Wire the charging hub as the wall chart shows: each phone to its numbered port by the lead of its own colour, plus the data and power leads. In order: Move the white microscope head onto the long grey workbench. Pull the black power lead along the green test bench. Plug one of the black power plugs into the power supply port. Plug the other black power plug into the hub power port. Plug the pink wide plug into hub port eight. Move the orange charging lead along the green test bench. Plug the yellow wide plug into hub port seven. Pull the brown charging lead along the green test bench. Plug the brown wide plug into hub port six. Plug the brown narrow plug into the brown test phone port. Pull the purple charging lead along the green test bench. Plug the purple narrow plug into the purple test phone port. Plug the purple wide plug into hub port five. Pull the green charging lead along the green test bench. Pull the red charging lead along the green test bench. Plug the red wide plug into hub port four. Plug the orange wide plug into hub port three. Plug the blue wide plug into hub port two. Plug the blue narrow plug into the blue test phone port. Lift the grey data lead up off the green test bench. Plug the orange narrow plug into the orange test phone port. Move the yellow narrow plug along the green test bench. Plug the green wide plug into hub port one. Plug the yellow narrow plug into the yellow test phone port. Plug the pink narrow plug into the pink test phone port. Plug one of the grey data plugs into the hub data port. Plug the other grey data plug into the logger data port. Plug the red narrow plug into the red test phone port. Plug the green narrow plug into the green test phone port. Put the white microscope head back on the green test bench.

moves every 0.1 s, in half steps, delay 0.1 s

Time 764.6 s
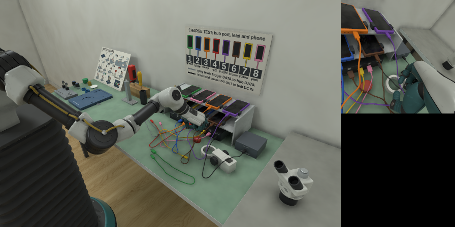C532 R521641437503599516599500486008t517530607i518564608m507543574r490540566l478539560e434603379

B487512484
hold
hold
hold
hold
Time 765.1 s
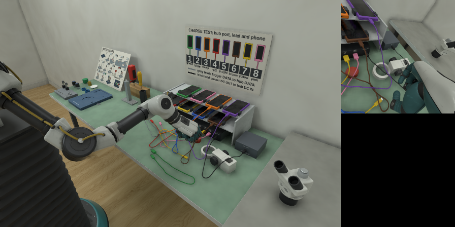C532 R515643425503599516598500481008t517530607i518564608m507543574r490540566l478539560e423603374

hold
hold
hold
hold
hold
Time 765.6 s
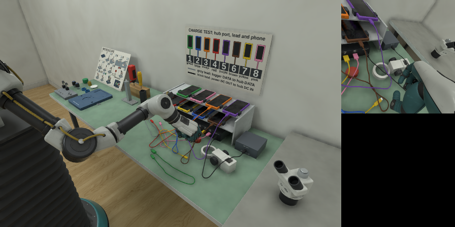C532 R514642424503599516598500481008t517530607i518564608m507543574r490540566l478539560e423603373

R498498501500498500500
R498508501500484500500
R499522498500466500500
R501532497500450500500
R502536499500438500500
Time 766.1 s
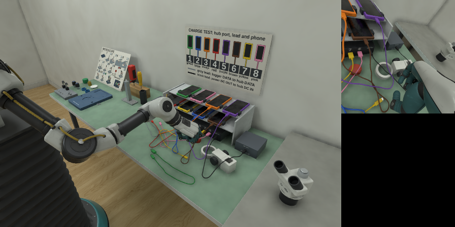C532 R515645425501599516600500493008t517530607i518564608m507543574r490540566l478539560e423602371

R502534499500434500500
R500532500501436497500
R500526500501440497500
R499526498499442498500
R499528498499448498500
